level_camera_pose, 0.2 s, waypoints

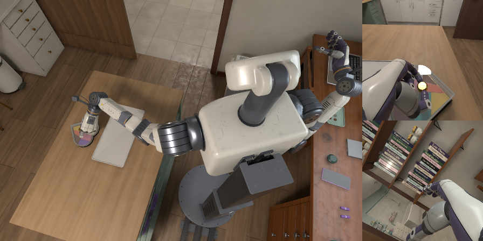R 610 696 723, -69 -9 72, 73 -3 69, 96, tips 15 -12 123, 21 106 124, 4 106 125, -13 107 122, -28 104 102. L -528 1122 496, -60 80 -2, -5 0 100, 10, tips 18 -29 107, 18 -63 108, 6 -45 63, -10 -43 56, -22 -42 51. Base. Camera 1164, 1 90 45, 100 -1 0
R652674431431491572573497569096t500500500i500500500m500500500r500500500l500500500 L368780374440580498495500600010t500500500i500500500m500500500r500500500l500500500 B500500500

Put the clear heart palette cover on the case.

L368781374440580498496500600000t499488494i502512494l501501500
